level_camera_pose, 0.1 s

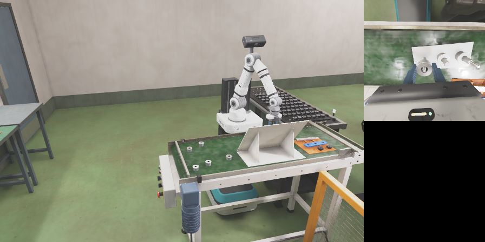R 680 851 1707, 0 100 0, 96 0 30, 39. Base. Camera 932, -1 41 91, 100 3 0
R670713677500600500596500530039 B500500500

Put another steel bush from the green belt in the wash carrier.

R670717677500600500596500530027
